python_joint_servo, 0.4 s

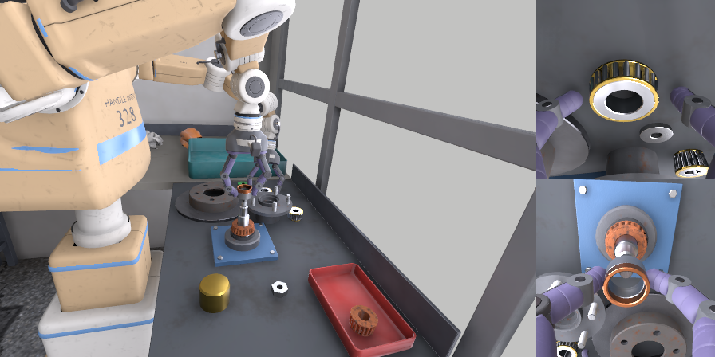R joints 116 6 -107 105 -70 19 8, 345 -90 152, 0 0 -100, -100 -1 0, 28, tips 0 -22 145, 0 23 146. L joints 91 22 -118 66 -51 27 -51, 469 185 17, -7 -34 -94, 98 -20 0, 72, tips 0 45 146, 0 -44 147. Torso joints 487. Base. Camera 237 -662 427, 25 89 -38, 97 -24 8
right.servo_j([2.017, 0.108, -1.875, 1.839, -1.214, 0.329, 0.148])
right.gripper.move(0.028)
right.move_thumb(0.000, -0.022, 0.145)
right.move_index(0.000, 0.023, 0.146)
left.servo_j([1.592, 0.381, -2.054, 1.145, -0.896, 0.470, -0.886])
left.gripper.move(0.072)
left.move_thumb(0.000, 0.045, 0.146)
left.move_index(0.000, -0.044, 0.147)
torso.move(0.487)
base.move(0.000, 0.000, 0.000)

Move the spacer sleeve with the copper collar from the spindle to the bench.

right.servo_j([2.054, 0.128, -1.919, 1.713, -1.224, 0.404, -0.080])
right.gripper.move(0.013)
right.move_thumb(0.000, 0.006, 0.133)
right.move_index(0.000, -0.018, 0.125)
left.servo_j([1.591, 0.382, -2.053, 1.147, -0.894, 0.466, -0.886])
left.gripper.move(0.073)
left.move_index(0.000, -0.046, 0.147)
